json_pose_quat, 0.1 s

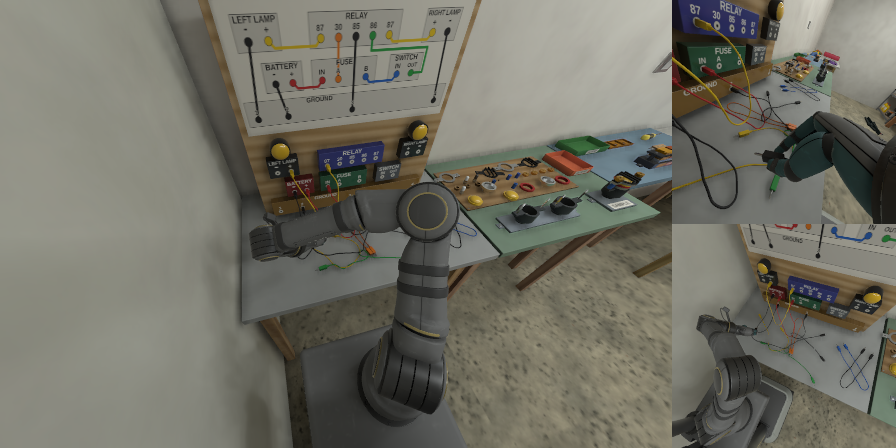R 428 99 129, 45 0 -89, 2 -100 1, 3, tips 13 27 104, 14 47 106, 5 38 53. Base. Head -15 48. Camera 16 139 669, 65 -17 -74, -26 -97 0
{"arm": {"position": [0.428, 0.099, 0.129], "rotation": [0.001, 0.973, 0.013, 0.232], "gripper": 0.003, "thumb": [0.013, 0.027, 0.104], "index": [0.014, 0.047, 0.106], "middle": [0.005, 0.038, 0.053]}, "base": [0.000, 0.000, 0.000], "head": [-0.260, 0.839]}

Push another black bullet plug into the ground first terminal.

{"arm": {"position": [0.463, 0.158, 0.117], "rotation": [-0.002, 0.959, 0.012, 0.284], "gripper": 0.000, "thumb": [0.014, 0.032, 0.103], "index": [0.015, 0.041, 0.103], "middle": [0.005, 0.038, 0.054]}, "head": [-0.259, 0.839]}
